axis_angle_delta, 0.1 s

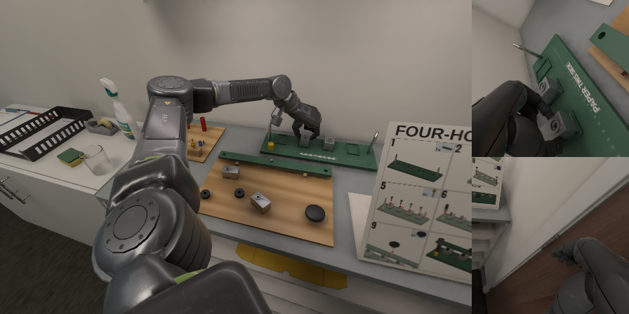R 348 -362 312, 0 0 -100, 100 0 0, 96, tips 15 -12 123, 21 106 124, 4 106 125, -13 107 122, -28 104 102. L 540 505 49, 23 20 -95, -70 71 -2, 14, tips 15 -26 124, 16 -66 125, 6 -45 62, -10 -43 56, -22 -42 51. Base. Head 62 39. Camera 71 77 494, 31 68 -66, 88 -47 -7

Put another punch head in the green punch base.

right position: 0.0 0.0 0.0; rotation: 0.84 -0.55 -0.02 0.1
left position: 0.0 -0.1 -0.1; rotation: -0.81 0.52 -0.27 0.2; gripper: 0.0; thumb: 0.3 -2.0 -0.6; index: 0.2 2.0 -0.6; middle: 0.0 0.0 0.0; ring: 0.0 0.0 0.0; little: 0.1 0.1 0.1
base: 0.0 0.0 0.0
head: -0.2 0.0
